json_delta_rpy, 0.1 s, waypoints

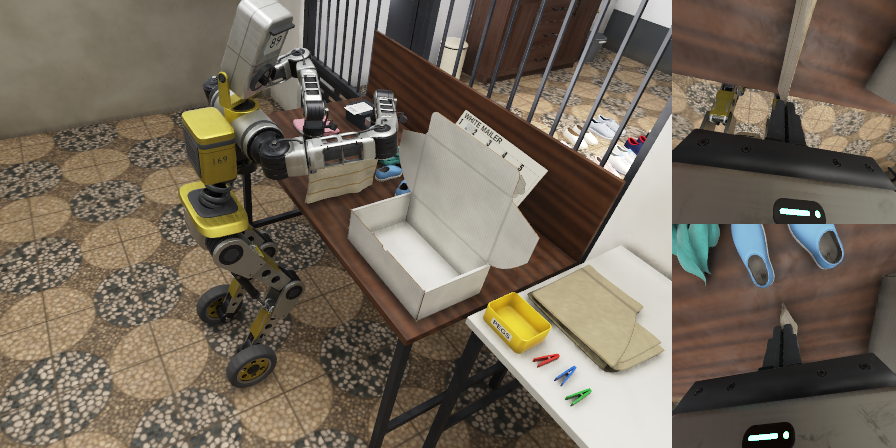R 497 -89 926, 0 0 -100, -3 -100 0, 2. L 247 -82 925, -1 -6 -100, -2 -100 6, 2. Base. Camera -437 -1236 1824, 44 63 -64, 86 -51 8

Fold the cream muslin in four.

{"right": {"position": {"x": 2.6, "y": 4.3, "z": -10.0}, "rotation": {"roll": 0.0, "pitch": 0.0, "yaw": -0.1}, "grip": 0.00}, "left": {"position": {"x": 2.6, "y": 4.3, "z": -10.0}, "rotation": {"roll": 0.5, "pitch": -0.1, "yaw": -0.1}, "grip": 0.00}, "base": {"forward": -0.1, "left": 0.0, "turn_left": 0.0}}
